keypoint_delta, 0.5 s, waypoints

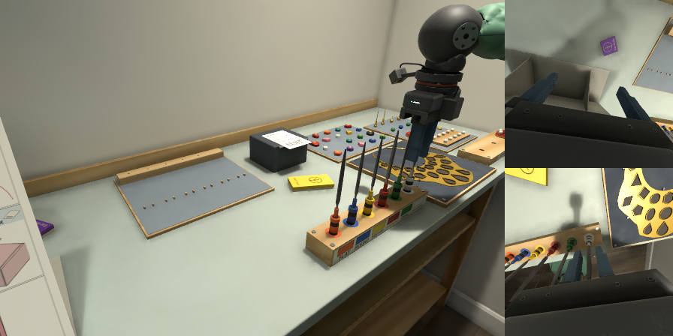R 320 227 519, 0 100 0, 81 0 58, 26. L -426 111 336, 0 100 0, 81 0 58, 110. Base. Camera 349, 0 45 90, 100 1 0

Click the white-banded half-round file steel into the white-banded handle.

R499472500502500502503500501 L500500499499500501499500501 B500500500
